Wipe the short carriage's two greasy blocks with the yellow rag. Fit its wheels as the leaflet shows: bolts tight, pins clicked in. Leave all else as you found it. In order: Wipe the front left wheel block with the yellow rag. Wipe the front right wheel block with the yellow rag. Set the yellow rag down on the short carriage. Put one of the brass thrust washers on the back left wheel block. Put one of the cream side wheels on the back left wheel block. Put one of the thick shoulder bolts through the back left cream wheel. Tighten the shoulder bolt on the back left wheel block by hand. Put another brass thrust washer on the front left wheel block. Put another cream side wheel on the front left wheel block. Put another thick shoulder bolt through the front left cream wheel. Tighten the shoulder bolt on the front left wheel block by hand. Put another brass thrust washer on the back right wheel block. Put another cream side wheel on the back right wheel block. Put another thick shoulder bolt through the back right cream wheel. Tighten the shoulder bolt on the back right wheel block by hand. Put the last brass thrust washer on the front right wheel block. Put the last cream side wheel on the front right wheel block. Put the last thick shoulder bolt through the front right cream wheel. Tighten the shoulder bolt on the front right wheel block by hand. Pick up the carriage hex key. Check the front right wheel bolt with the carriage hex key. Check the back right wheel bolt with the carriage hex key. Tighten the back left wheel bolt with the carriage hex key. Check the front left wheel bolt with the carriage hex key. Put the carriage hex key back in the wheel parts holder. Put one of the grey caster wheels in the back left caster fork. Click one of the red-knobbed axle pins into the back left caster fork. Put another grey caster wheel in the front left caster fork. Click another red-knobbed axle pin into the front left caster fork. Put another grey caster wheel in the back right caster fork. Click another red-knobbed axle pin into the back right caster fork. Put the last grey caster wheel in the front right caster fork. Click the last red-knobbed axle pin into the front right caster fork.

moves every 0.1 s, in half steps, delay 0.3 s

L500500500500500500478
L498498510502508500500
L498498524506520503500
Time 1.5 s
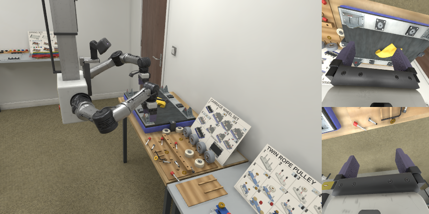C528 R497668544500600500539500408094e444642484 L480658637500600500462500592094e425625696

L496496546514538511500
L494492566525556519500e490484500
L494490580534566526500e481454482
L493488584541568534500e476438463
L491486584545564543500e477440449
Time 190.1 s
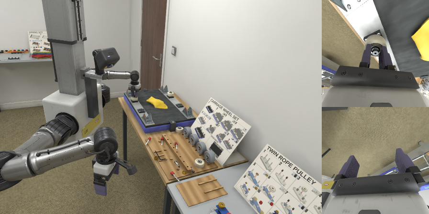C528 R465655398500600500477500403094e388630381 L459702687500600500599500486023e379656672

L500500500500382500500e502502500
L500502500500380500500
L500500500500380500500e502506500
L500500500500380500500
L500500500500380500500e502504500
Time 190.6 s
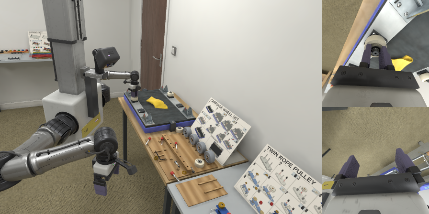C528 R465655398500600500477500403094e388630381 L459702687500600500565500576023e379656672

L500500500500380500500
L500500500500380500500e502504500
L500500500500380500500e502506500
L500500500500382500500e500506500
L500500500500382500500
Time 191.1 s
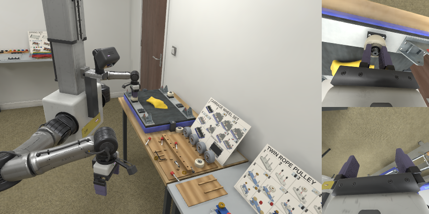C528 R465655398500600500477500403094e388630381 L459702687500600500460500592023e379657672

L500500500500380500500e500504500
L500500500500380500500
L500500500500380500500e500506500
Re498492500 L500498500500382500500e498508502
L500500500502392500500
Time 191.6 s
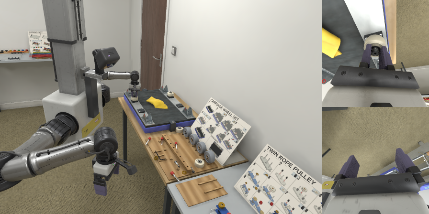C528 R465655398500600500477500403094e388630381 L459702687500600500400500493023e379658672

L500500500502408500500e500500500
L500502500500444500500
hold
hold
L500500500500500500500
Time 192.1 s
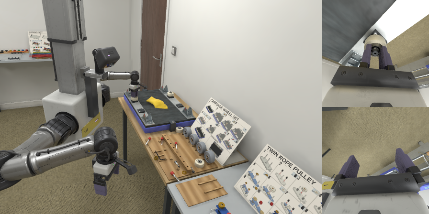C528 R465655398500600500477500403094e388629381 L459702687499600500454500411023e379659672

hold
L500500500500500500477
hold
hold
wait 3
L500500500500506500500
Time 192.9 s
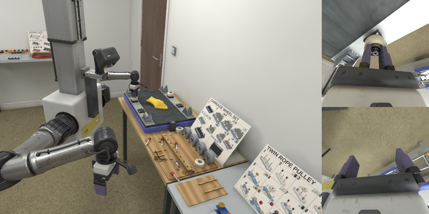C528 R465655398500600500477500403094e388629381 L459702687500600500462500408023e379659672

L500500500500538500500
L500500500500572500500e498500500
L500500500500598500500
L500500500500612500500e502498500
L500500500500618500500e500500500
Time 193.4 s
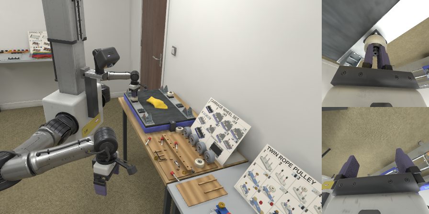C528 R465655398500600500477500403094e388629381 L459702687500600500451500413015e379658672

L500500500500620500500
L500500500500620500500e502498500
L500500500500620500500
L500500500500620500500e502498500
L500500500500620500500
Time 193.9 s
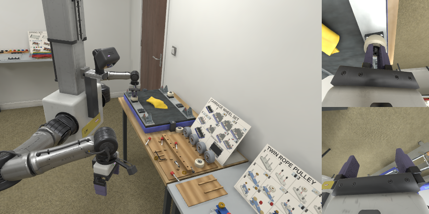C528 R465655398500600500477500403094e388629381 L459702687500600500400500496015e379658672

L500500500500618500500e502500500
L500500500500620500500
L500500500500620500500e502500500
L500500500500620500500
L500500500500618500500e502500500
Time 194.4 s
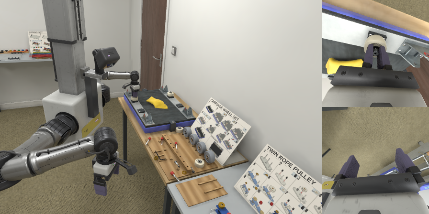C528 R465655398500600500477500403094e388629381 L459702687500600500462500593015e379657672

L500500500500620500500
L500500500500620500500e502500500
L500500500500620500500
L500500500500618500500e502500500
L500500500500620500500
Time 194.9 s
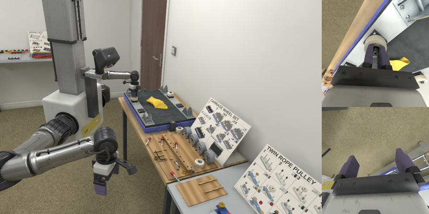C528 R465655398500600500477500403094e388629381 L459702687500600500567500574015e379656672

L500500500500620500500e502500500
L500500500500618500500
L500500500500608500500e502500500
L500500500500592500500
L500500500500556500500
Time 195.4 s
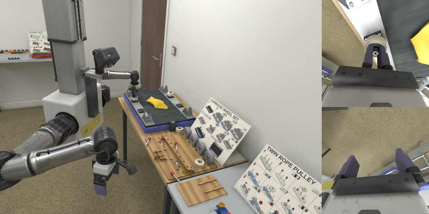C528 R465655398500600500477500403094e388629381 L459703687500600500596500472015e379656672

hold
hold
L500500500500500500500
hold
L500500500500500500510
